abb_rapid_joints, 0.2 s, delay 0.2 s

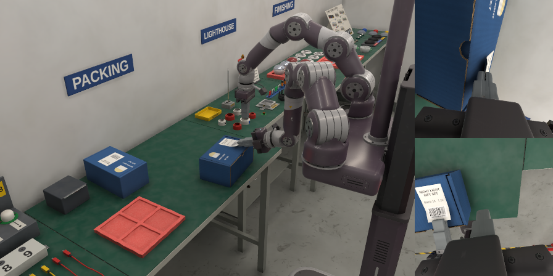R joints -1 33 24 81 0 42 -1, 509 -180 189, 1 0 -100, 4 -100 0, 0. L joints -52 47 46 84 55 -68 88, 467 -62 117, 94 2 -34, 34 2 94, 0. Torso joints 774. Base. Camera -187 1228 911, 47 -74 -47, -85 -52 -3
T_ROB_R: MoveAbsJ [-1.3,32.5,24.3,80.8,-0.2,41.8,-1.1], vmax, fine, tool0;
T_ROB_R: g_MoveTo 0.0;
T_ROB_L: MoveAbsJ [-52.4,46.8,46.5,83.7,54.5,-68.3,88.2], vmax, fine, tool0;
T_ROB_L: g_MoveTo 0.3;
Set_torso [774.5];
Set_base [0.0,0.0,0.0];

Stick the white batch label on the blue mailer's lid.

T_ROB_L: MoveAbsJ [-52.4,46.5,46.5,84.0,54.5,-68.1,88.1], vmax, fine, tool0;
T_ROB_L: g_MoveTo 12.3;
